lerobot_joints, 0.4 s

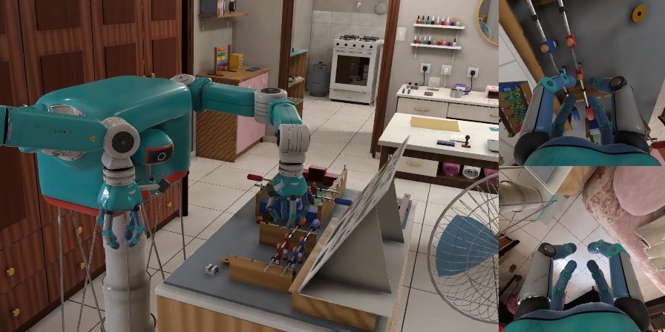R joints 115 107 -112 143 103 -78 142, 270 -367 181, 0 -1 -100, 1 -100 1, 27, tips 0 -20 123, 21 0 123, 0 20 123, -21 0 123. L joints 93 15 -76 62 -87 88 -82, 504 -12 127, 0 1 -100, -83 -55 0, 30, tips 0 21 123, 21 0 123, 0 -22 123, -21 0 123. Torso joints 489. Base. Camera 852 -1131 675, -36 87 -33, 92 39 4
{"right_j1.pos": 115.5, "right_j2.pos": 107.0, "right_j3.pos": -111.7, "right_j4.pos": 142.6, "right_j5.pos": 102.7, "right_j6.pos": -78.4, "right_j7.pos": 141.7, "right_grip.pos": 21, "right_thumb_x.pos": 0.0, "right_thumb_y.pos": -20.1, "right_thumb_z.pos": 123.0, "right_index_x.pos": 20.6, "right_index_y.pos": 0.0, "right_index_z.pos": 123.1, "right_middle_x.pos": 0.0, "right_middle_y.pos": 20.4, "right_middle_z.pos": 123.3, "right_ring_x.pos": -20.7, "right_ring_y.pos": 0.0, "right_ring_z.pos": 122.8, "left_j1.pos": 92.7, "left_j2.pos": 15.1, "left_j3.pos": -76.1, "left_j4.pos": 61.6, "left_j5.pos": -87.4, "left_j6.pos": 88.3, "left_j7.pos": -82.3, "left_grip.pos": 24, "left_thumb_x.pos": 0.0, "left_thumb_y.pos": 21.4, "left_thumb_z.pos": 122.8, "left_index_x.pos": 21.0, "left_index_y.pos": 0.0, "left_index_z.pos": 123.1, "left_middle_x.pos": 0.0, "left_middle_y.pos": -21.9, "left_middle_z.pos": 123.1, "left_ring_x.pos": -21.3, "left_ring_y.pos": 0.0, "left_ring_z.pos": 123.2, "t1.pos": 489.2, "forward.pos": 0.0, "left.pos": 0.0, "turn_left.pos": 0.0}

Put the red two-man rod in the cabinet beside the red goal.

{"right_j1.pos": 115.5, "right_j2.pos": 107.0, "right_j3.pos": -111.7, "right_j4.pos": 142.6, "right_j5.pos": 102.7, "right_j6.pos": -78.4, "right_j7.pos": 141.7, "right_grip.pos": 22, "right_thumb_x.pos": 0.0, "right_thumb_y.pos": -20.2, "right_thumb_z.pos": 123.0, "right_index_x.pos": 20.3, "right_index_y.pos": 0.0, "right_index_z.pos": 123.0, "right_middle_x.pos": 0.0, "right_middle_y.pos": 20.9, "right_middle_z.pos": 123.6, "right_ring_x.pos": -20.6, "right_ring_y.pos": 0.0, "right_ring_z.pos": 122.9, "left_j1.pos": 91.4, "left_j2.pos": 14.2, "left_j3.pos": -77.1, "left_j4.pos": 60.9, "left_j5.pos": -88.3, "left_j6.pos": 86.5, "left_j7.pos": -70.5, "left_grip.pos": 24, "left_thumb_x.pos": 0.0, "left_thumb_y.pos": 21.6, "left_thumb_z.pos": 122.9, "left_index_x.pos": 21.4, "left_index_y.pos": 0.0, "left_index_z.pos": 123.2, "left_middle_x.pos": 0.0, "left_middle_y.pos": -22.2, "left_middle_z.pos": 123.2, "left_ring_x.pos": -21.6, "left_ring_y.pos": 0.0, "left_ring_z.pos": 123.3, "t1.pos": 489.2, "forward.pos": 0.1, "left.pos": 0.0, "turn_left.pos": 0.0}
